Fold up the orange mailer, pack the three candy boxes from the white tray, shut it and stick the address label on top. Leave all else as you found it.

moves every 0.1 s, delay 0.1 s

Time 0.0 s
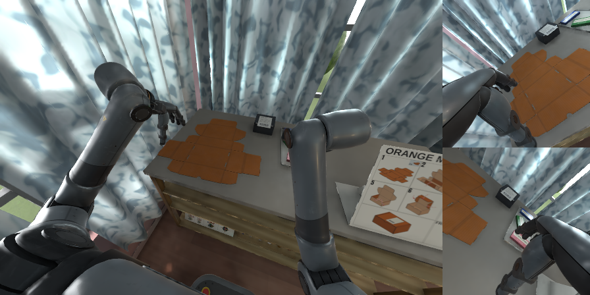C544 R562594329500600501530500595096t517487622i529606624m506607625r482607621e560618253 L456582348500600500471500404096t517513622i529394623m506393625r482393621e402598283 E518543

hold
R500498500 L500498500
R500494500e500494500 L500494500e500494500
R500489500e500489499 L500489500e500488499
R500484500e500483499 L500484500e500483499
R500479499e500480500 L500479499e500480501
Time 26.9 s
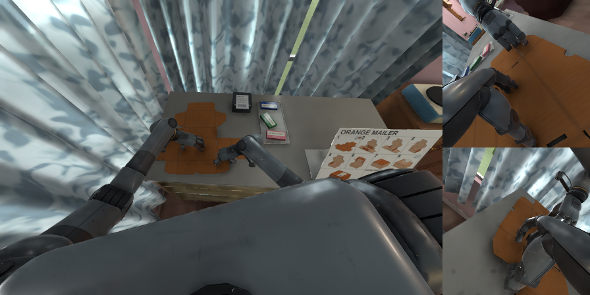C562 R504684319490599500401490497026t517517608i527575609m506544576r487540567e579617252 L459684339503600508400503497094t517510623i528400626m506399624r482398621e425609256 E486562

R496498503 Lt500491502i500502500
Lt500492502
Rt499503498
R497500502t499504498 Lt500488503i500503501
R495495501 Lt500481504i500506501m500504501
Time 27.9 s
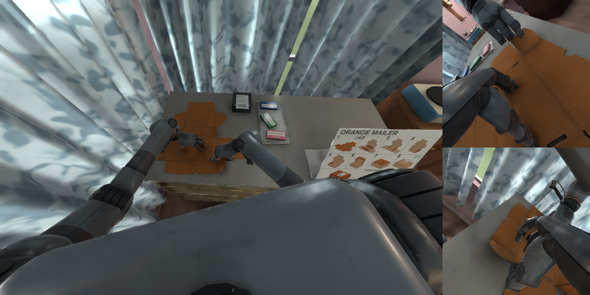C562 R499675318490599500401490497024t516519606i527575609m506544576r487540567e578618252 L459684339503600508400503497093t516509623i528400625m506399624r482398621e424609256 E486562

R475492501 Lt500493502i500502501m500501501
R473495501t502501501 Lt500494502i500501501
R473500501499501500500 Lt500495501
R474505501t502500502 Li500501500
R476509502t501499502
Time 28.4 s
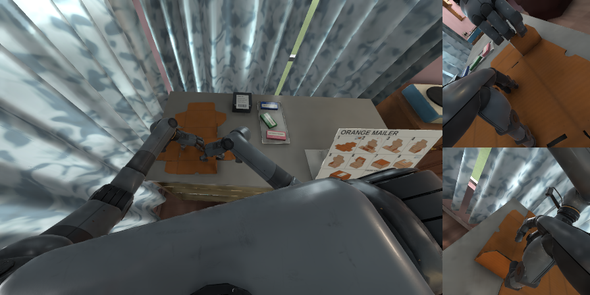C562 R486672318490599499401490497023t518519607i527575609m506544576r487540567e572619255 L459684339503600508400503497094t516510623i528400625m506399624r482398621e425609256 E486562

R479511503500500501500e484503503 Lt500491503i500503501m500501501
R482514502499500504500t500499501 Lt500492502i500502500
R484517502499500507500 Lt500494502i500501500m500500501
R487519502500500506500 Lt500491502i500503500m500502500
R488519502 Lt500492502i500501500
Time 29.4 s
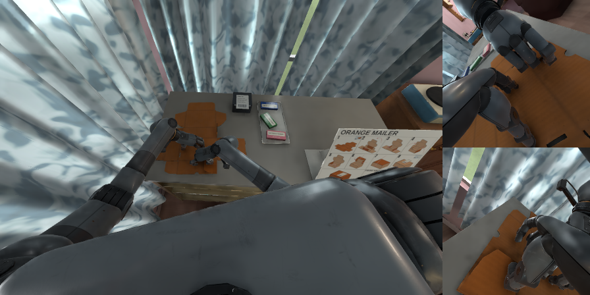C562 R474685317482598499402482497025t517517607i527575609m506544576r487540567e563621258 L459684339503600508400503497094t516510623i528400626m506399624r482398621e425609256 E486562

R505490503
R510484503
R516482503
R521483503499500499500
R524487503t500501500
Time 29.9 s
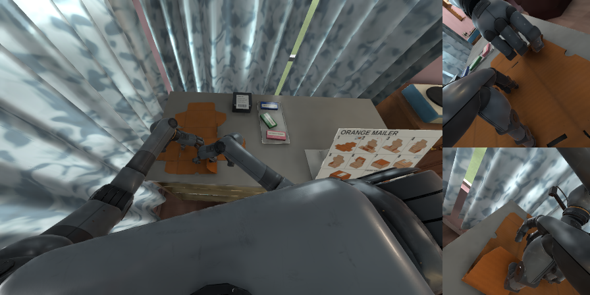C562 R481676317483598499402483497025t517517607i527575609m506544576r487540567e569620256 L459684339503600508400503497094t516510623i528400626m506399624r482398621e425609256 E486562

R524492506500500497500e513498496
R523497510500500495500e509498500
R522501521499500495500
R523504532499500497500
R527506535
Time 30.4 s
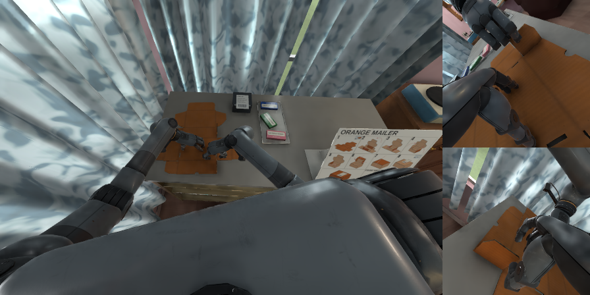C562 R494674325489599499401489497025t517518607i527575609m506544576r487540567e574618259 L459684339503600508400503497094t516510623i528400626m506399624r482398621e425609256 E486562

R531508532
R536510525 Lt500495502
R541511520
R544512518500500499500
R543512518
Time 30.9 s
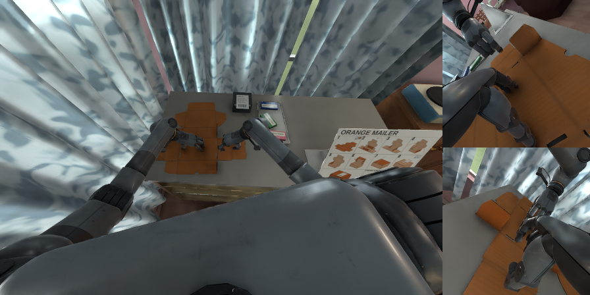C562 R514678337489599500401489497025t517518607i527575609m506544576r487540567e581614265 L459684339503600508400504497094t516510623i528400626m506399624r482398621e425609256 E486562

R539513517
R534514515
R522515511
R511515506
R503513503
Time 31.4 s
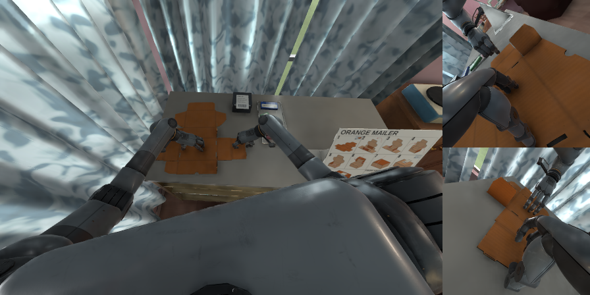C562 R529685343489599500401489497025t517518607i527575609m506544576r487540567e584612268 L459684339504600508400504497093t516510622i528400626m506399624r482398621e425609256 E486562

R501511502
R499507502
hold
hold
hold
R498502502
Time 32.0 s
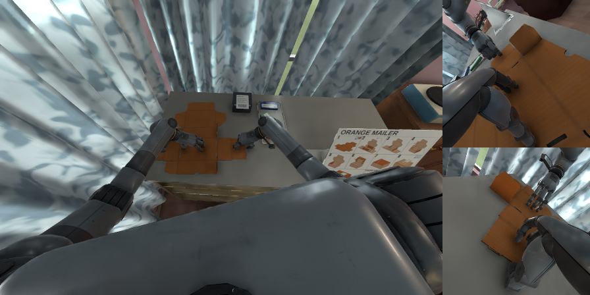C562 R530688343489599500401489497025t517518607i527575609m506544576r487540567e583612269 L459684339503600508400504497093t516510622i528400626m506399624r482398621e425609256 E486562

R495501502
R492501502
R493501502
R494502502
Rt500501500
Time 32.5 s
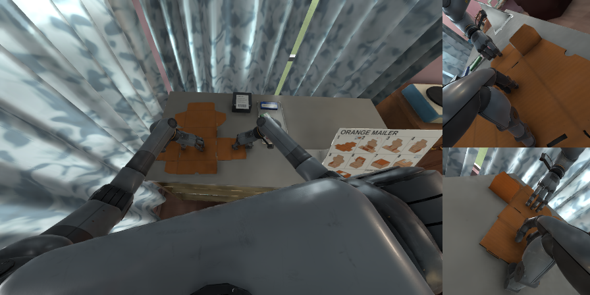C562 R528688343490599500401490498026t517517608i527575609m506544576r487540567e582613269 L459684339503600509400504497093t516510622i528400626m506399624r482398621e424609256 E486562

R496502502
hold
Lm500500501
R496500502
R496497502t500502499
R496494502
R496491502t499503498
R495489502
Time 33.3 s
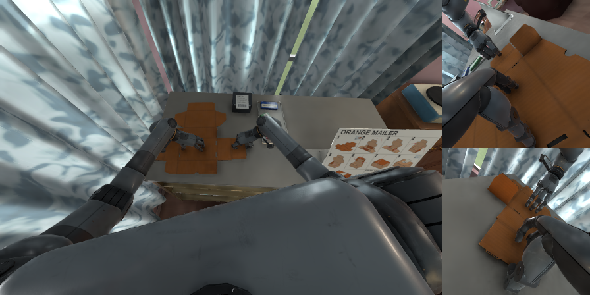C562 R528685343490599500401490497027t518516608i527575609m506544576r487540567e583612268 L459684339504600508400504497094t516510622i528400626m506399624r482398621e425609256 E486562

R494491502t499504498
R495496502
hold
hold
R493496502
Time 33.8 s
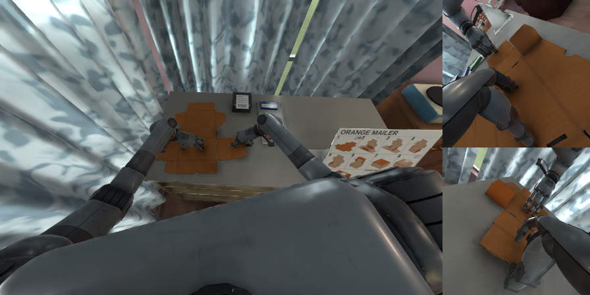C562 R527682343490599500401490498026t517517607i527575609m506544576r487540567e584612268 L459684339504600508400504497093t516510622i528400626m506399624r482398621e425609256 E486562

R489490502t500504499
R486487502
R483486502
R480488501
R478490501499499501500
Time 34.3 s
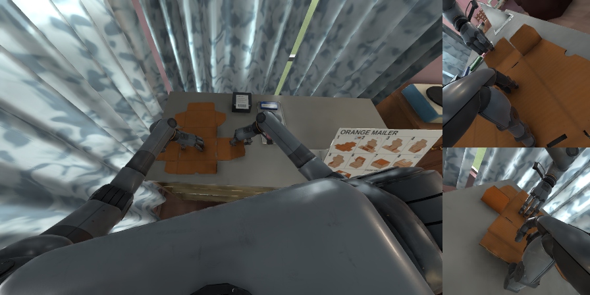C562 R523675343490599500401490498026t518517607i527575609m506544576r487540567e584612268 L459684339504600509400504497093t516510622i528401626m506399624r482398621e424609256 E486562

R477493501
R478496501t499504500
R482500501 L498515499
R489504502
R502506502t499501501
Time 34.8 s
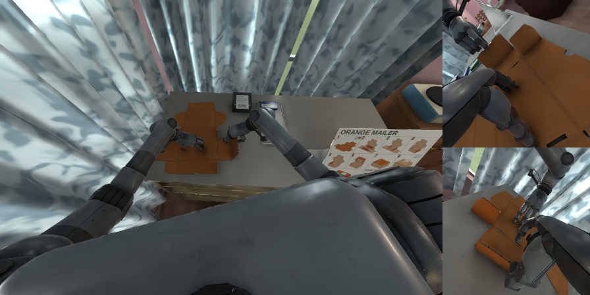C562 R515670343490599500401490497023t517520606i527575609m506544576r487540567e582612270 L459684339504600509400504497093t516510622i528400626m506399624r482398621e425609257 E486562

R515510502t499500502
R525516502 Lt501495502
R528521503t499499502
R525529503
R519533503t500499501
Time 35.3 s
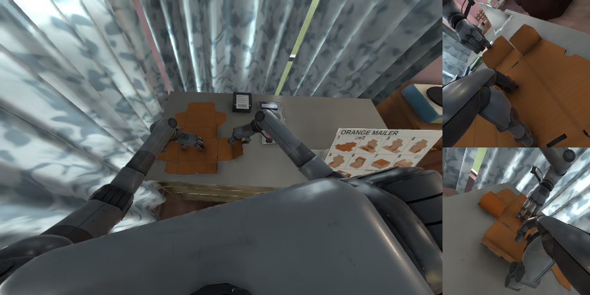C562 R525676343489599500401489497023t516519608i527575609m506544576r487540567e585611268 L459684339503600509400504497094t516510623i528400626m506399624r482398621e425609256 E486562

R510528502t501499500
R502520502
R496511502t501499499
R493506502
R490502503
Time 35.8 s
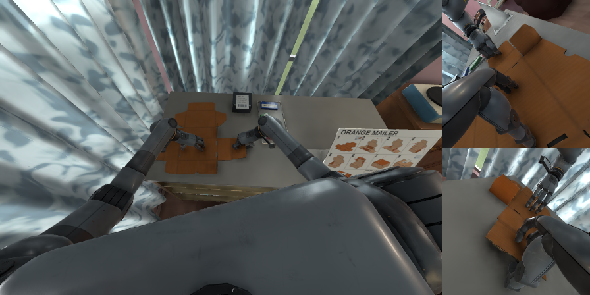C562 R528686343489599499401489497024t517518608i527575609m506544576r487540567e583612269 L459684339503600508400503497094t517510623i528400626m506399624r482398621e425609256 E486562

R488499503
R486494503
R485490502
R485489502
R485489502
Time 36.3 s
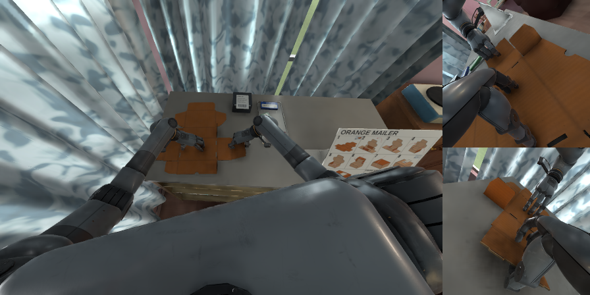C562 R522683343489599499401489497025t517518607i527575609m506544576r487540567e582613269 L459684339503600508400503497094t517510623i528400626m506399624r482398621e425609256 E486562

R481485502
R476479502
R475476502
R475476502
R474477503
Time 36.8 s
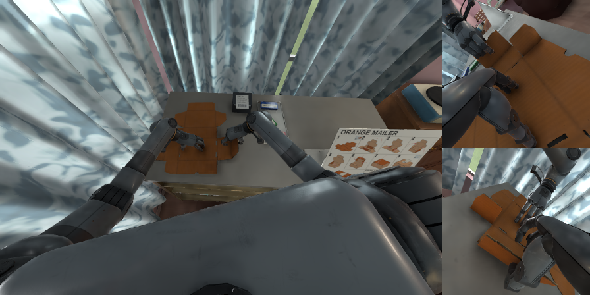C562 R511672342489599500401489497025t517517607i527575609m506544576r487540567e580613270 L459684339503600508400503497094t517510623i528400626m506399624r482398621e425609256 E486562

R472478503t500501500
R470481502
R469485502e484503507
R465490502r500499499
R463495502r500499498
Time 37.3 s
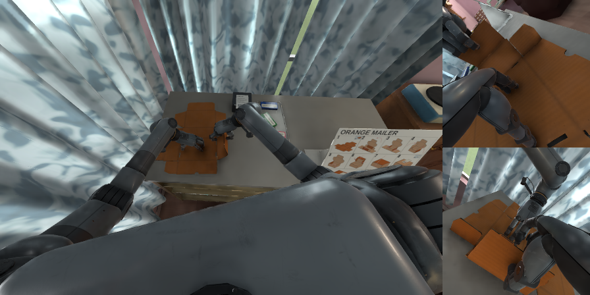C562 R498661342490599500401490497027t518515608i527575609m506544576r487541568e575614274 L459684339503600509400503497094t517510623i528400626m506399624r482398621e424609257 E486562

R463502502t499505499r500499498
R468507502t499506499
R487505502t499506499 L498516499
R508500503t499506499r500497498
R523493503t499506499r500497498
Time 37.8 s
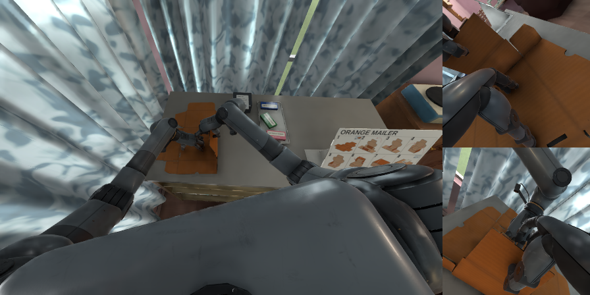C562 R484657341491600500401491496027t517516608i527575609m506544576r487542567e569614278 L460684339503600509400503497094t517510623i528400626m506399624r482398621e425609256 E486562

R527485503r500497498
R526480504t500504499 L497515498
R523478504t501500500r500500501
R517481504t501497501r500501501
R512487503
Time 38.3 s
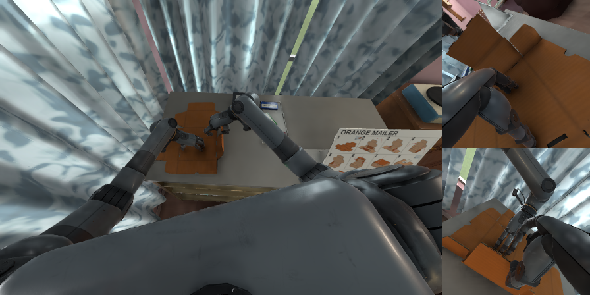C562 R497647342489599500401489497022t517521607i527575609m506544576r487539566e578612275 L459684339503600508400503497094t517510623i528400626m506399624r482398621e425609256 E486562

R506494503r500501501
hold
hold
hold
hold
hold
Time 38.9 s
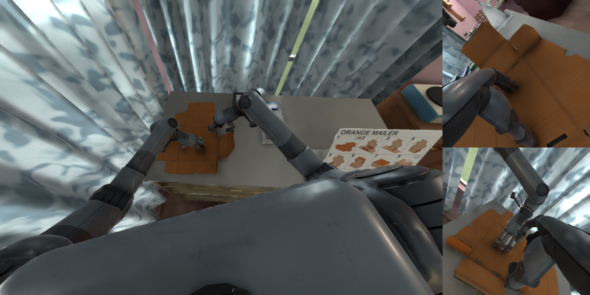C562 R499644342489599499401489497024t517518608i527575609m506544576r487540567e579612275 L459684339503600509400503497094t517510623i528400626m506399624r482398621e425609256 E486562

Rt500498503i500504505m500500503r500500501
Rt500490511i501513513m500502520r500499513
Rt499479515i502524515m500523541r500508537
Rt500474511i502526508m500555544r497544552
Rt500478504i502517502m500554530r495561542
Rm500539509r496554519
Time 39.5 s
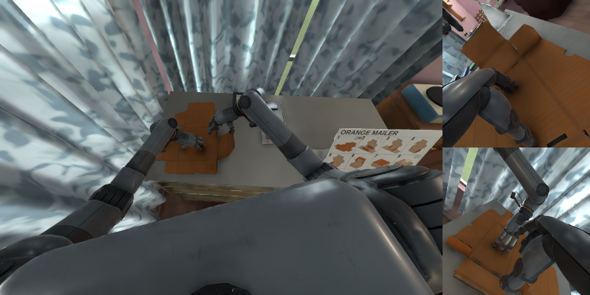C562 R499644342489599499401489497087t517492623i529604624m506587625r485573620e579612275 L459684339503600509400503497094t517510623i528400626m506399624r482398621e425609256 E486562

Ri500502500m500520500r497532501
Rr499514498
R499501504t500502501i499494501m500496500r500501498
R499499511500500498500t500508502i499489501m500488500r501491499
R498498520500500496500t500511502i499489501r501489499
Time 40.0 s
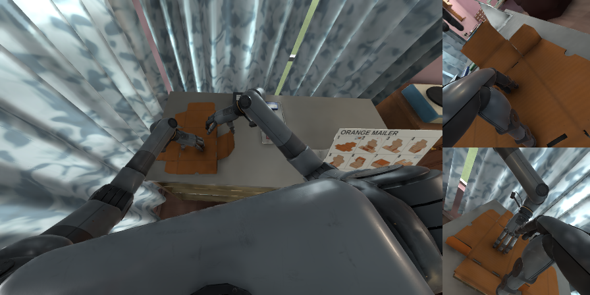C562 R499644342489599499401489497096t517488622i529602625m506602625r482603621e579612276 L459684339503600509400503497094t517510623i528400626m506399624r482398621e425609256 E486562

R496497529499500494500t500513501i499488500m500489500r501488500e486493525
R494497535499500494500i499488500m500488500r501488500
R493504536500500495500i499489500m500488500r501487500
R493513533500500496500t500504499i499489500m500488500r501488500
R493523528t500509500i499488500m500488500r501488500
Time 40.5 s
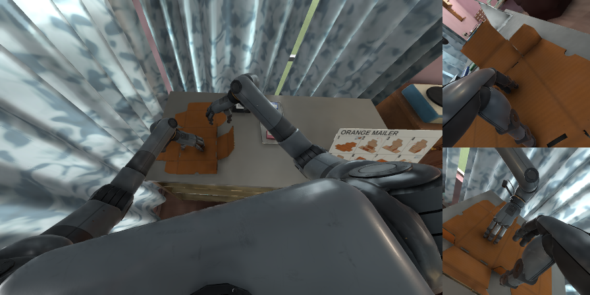C562 R497643357498600499400498497064t517503624i527584625m506583625r484583621e572607288 L459684339503600508400503497094t517510623i528400626m506399624r482398621e425609256 E486562

R493530525t500510500i499488500m500488500r501488500
R493533524t500510500i499495500m500495500r500495500
R492533524t500509500i500495500m500496500r500495500
R493532520t500510500
R494531516t500502499i500497499m500498499
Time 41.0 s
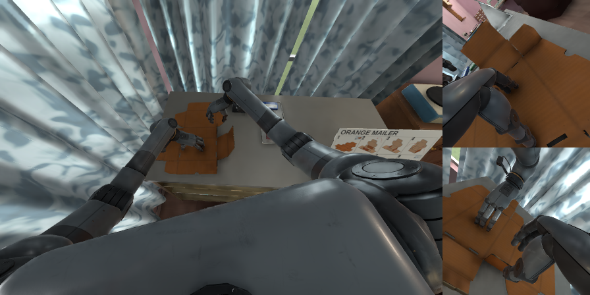C562 R493660370500600499400500497037t517517624i526571625m506571625r485571621e559602298 L459684339503600508400503497094t517510623i528400626m506399624r482398621e425609256 E486562

R497528510t501514497i499490498m500494498
R498526506t500504500i500499500m500499500
R499523503t500510499i500496500m500498500
R499520503t499498501i500505501m500503501
R499517502
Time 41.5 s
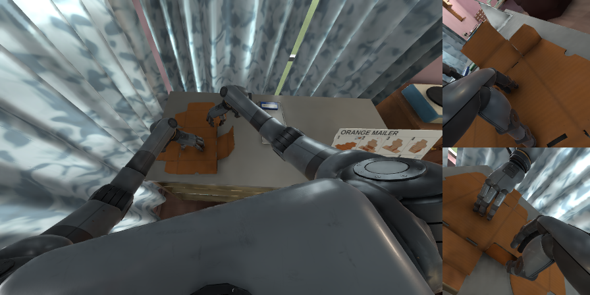C562 R492672372500600499400500497023t517527623i525566624m506568624r485570621e553601300 L459684339503600509400503497094t517510623i528400626m506399624r482398621e425609256 E486562

R499513502
hold
R499504503
hold
hold
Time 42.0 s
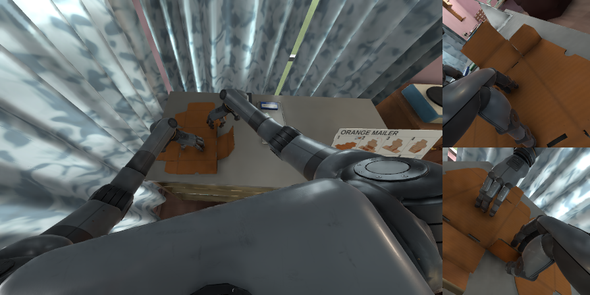C562 R492675372500600500400500497029t517524624i526569625m506570625r485570621e551600301 L459684339503600509400503497094t517510623i528400626m506399624r482398621e425609256 E486562

Rt500503500i500497500m500497500r500497500
Rt500506500i500495500m500495500r500495500
hold
Rt500505500i500495500m500495500r500495500
Rt500504500i500495500m500495500r500495500
Rt500504500i500495500m500495500r500495500
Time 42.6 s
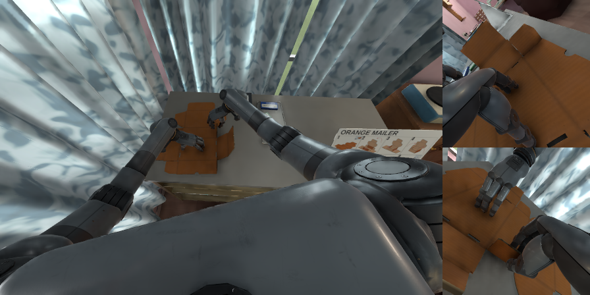C562 R492675372500600500400500497016t517530624i525563625m506563625r486563621e551600301 L459684339503600509400503497094t517510623i528400626m506399624r482398621e425609256 E486562

Rt500504500i499495500m500495500r500495500
Rt500504500i499495500m500495500r500495500
Rt500504500i499494500m500495500r500495500
Rt500504500i499494500m500495500r500495500
Rt500505500i499494500m500495500r500495500
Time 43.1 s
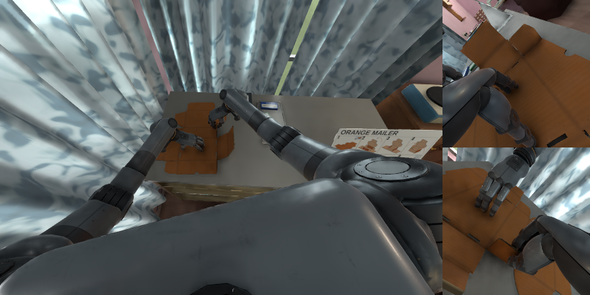C562 R492675372500600500400500497003t517536624i524555625m506556625r487556621e551601301 L459684339503600509400503497094t517510623i528400626m506399624r482398621e425609256 E486562

Rt500505500m500495500r500496500
Rt500503499i500497499m500500499r501494500
Rt501508496i500495497m500499498
Rt502513495i499493496m500498498
hold
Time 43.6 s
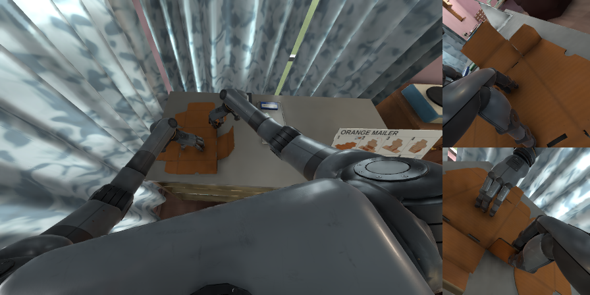C562 R493675372500600499400500497000t517538623i524553625m506554624r487549621e551601300 L459684339503600508400503497094t517510623i528400626m506399624r482398621e425609256 E486562

Ri499492497m500497499
hold
Rt501511496i499491497
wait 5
L498507499i500500499
L498500499t500498501i500497499m500497501r500498500
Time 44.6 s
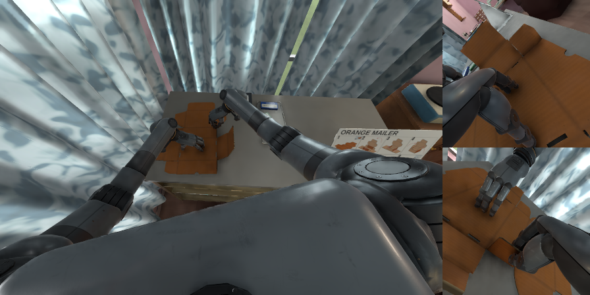C562 R492675372500600499400499497000t517539623i524553625m506554624r487548621e551600300 L459684339503600508400503497093t516509623i528400626m506399624r482398621e425609256 E486562

L499493499t501502499i501495498m500495500r500496500
R501501500 L499487498t501504499i501493498m500495500r500495500
R503501492 L501483491499500500500t500504499
R505501485501501500500 L503484484
R508501480 L507489480
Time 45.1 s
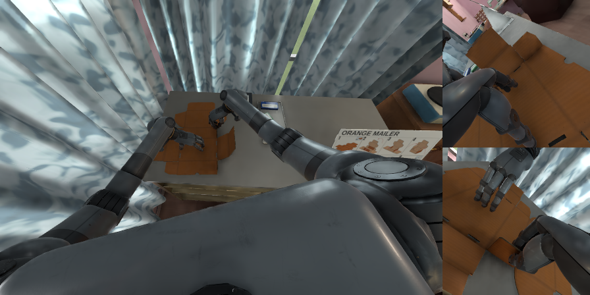C562 R493675368500600500400500497000t516539623i524553625m506554624r487548621e555603296 L460677334503600507400503497096t517512622i529395624m506394625r482393621e422610249 E486562

R511501478500500499500 L510495478499501499500
R514501477 L514498478
R516501478 L515498479
R518501479 L518498479
R520501480 L520497479
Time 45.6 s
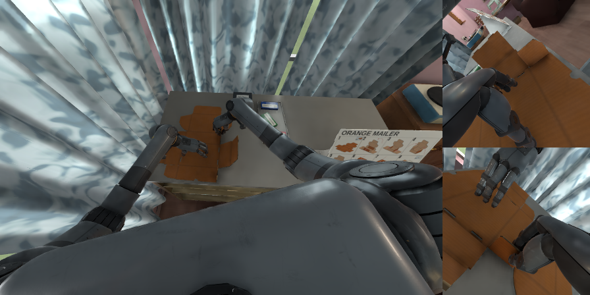C562 R501675357500600500400500498000t517538623i524554625m506553624r487548621e567610285 L467675323504600506400504498096t517512622i529394624m506393625r482393621e421614239 E486562

R522501481 L522497481
R524501483 L523497484
R525501486 L525497487
R525501488 L525498488
R525501491 L525498490
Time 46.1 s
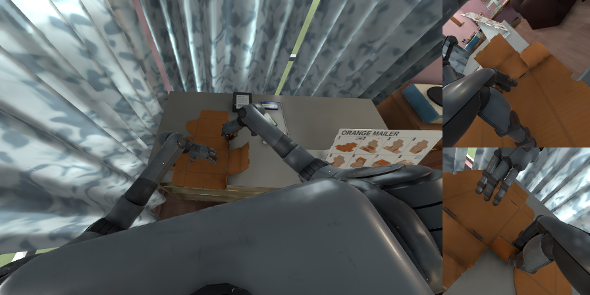C562 R513675349500600500400500498000t517538623i524554625m506553624r487548621e578611276 L480673315504600506400504498096t517512622i529394624m506393625r482393621e424617233 E486562

R526501493 L525498492
R525501494 L525498494
R524500495 L524497496
R522501496 L523497497
R521501498 L521498498
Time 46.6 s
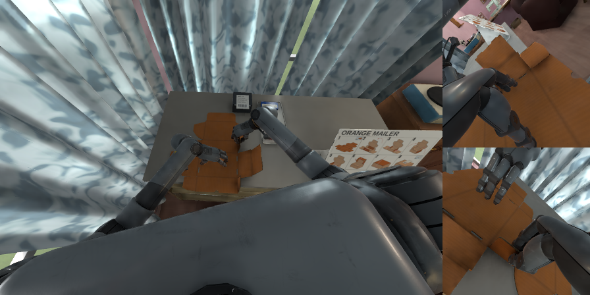C562 R527675346500600500400500498000t517538623i524554625m506553624r487548621e585610271 L493672312504600506400504498096t517512622i529394624m506393625r482393621e429618233 E486562

R518501499 L518499498
R515500500 L515499499
R509500500 L508499500
L503500500
hold
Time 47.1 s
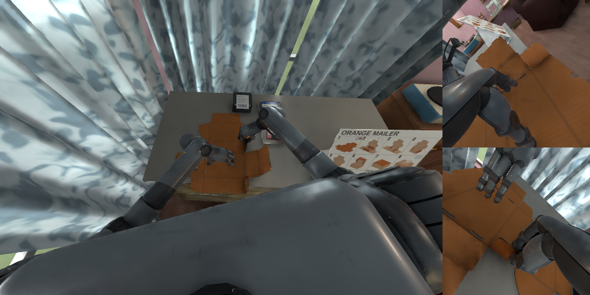C562 R533675346500600500400500498000t517538623i524553625m506553624r487548621e588609269 L499672311504600506400504498096t517512622i529394624m506393625r482393621e432619234 E486562

hold
hold
hold
R501500499
R501500497
hold
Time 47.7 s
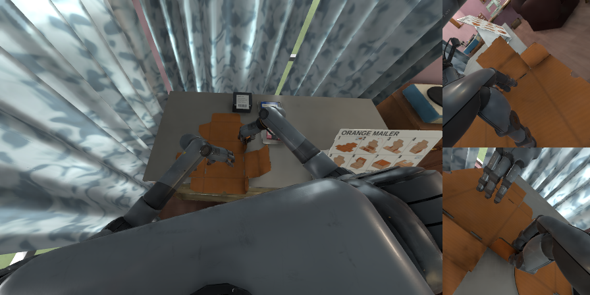C562 R533675345500600500400500498000t517538623i524553625m506553624r487548621e589609269 L499672311504600506400504498096t517512622i529394624m506393625r482393621e432619234 E486562

hold
hold
Rt501506498i500495498m500499500
Rt500499500i500499500m500499500
Ri500501500m500501500r500501500
Rt500499500i500502500m500502500r500502500
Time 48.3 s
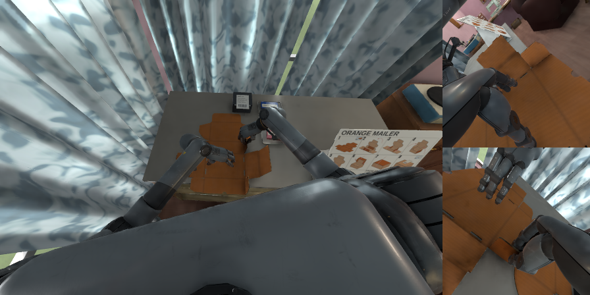C562 R533675345500600500400500498001t517536623i524554625m506553624r487548621e589609269 L499672311504600506400504498096t517512622i529394624m506393625r482393621e432619234 E486562

R500500500t500499500i500503500m500503500r500503500
Rt500498500i500503500m500504500r500504500
Rt500491500i501511500m500509500r499511500
Rt500486500i501515499m500514500r498522501
Rt500489500r498518500
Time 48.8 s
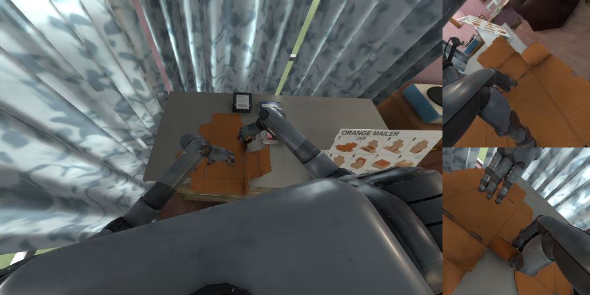C562 R533675345500600500400500497018t517529623i525564625m506563624r486560621e589609269 L499672311504600506400504498096t517512622i529394624m506393625r482393621e432619234 E486562

Rt500494500i501507500m500508500
hold
hold
hold
hold
R500493500
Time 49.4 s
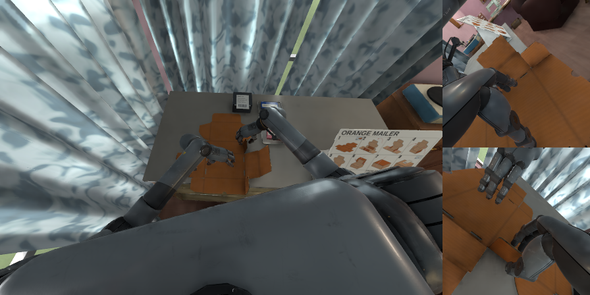C562 R533675345500600500400500497031t517523623i526571625m506571624r485571621e589609269 L499672311504600506400504498096t517512622i529394624m506393625r482393621e432619234 E486562

R500482500
R500473500
R500471500
R500478499
R500489500
